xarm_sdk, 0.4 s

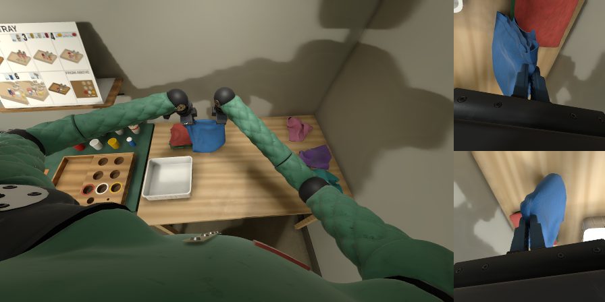R 734 202 1004, 24 20 -95, -93 -23 -28, 5. L 697 332 1004, 32 -5 -95, 91 30 29, 6. Base. Camera 133 23 1679, 53 12 -84, 23 -97 0
right.set_servo_cartesian([734.3, 202.0, 1003.7, -163.3, 7.7, -74.0])
right.set_gripper_position(37)
left.set_servo_cartesian([696.5, 332.1, 1003.9, 162.9, 8.3, 105.8])
left.set_gripper_position(47)
base.move(0.0, 0.0, 0.0)

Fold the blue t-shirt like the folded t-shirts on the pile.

right.set_servo_cartesian([757.3, 253.7, 1003.3, -160.7, 7.9, -73.2])
right.set_gripper_position(0)
left.set_servo_cartesian([716.4, 383.8, 1003.3, 160.7, 8.3, 106.9])
left.set_gripper_position(45)
base.move(0.1, -0.1, 0.0)
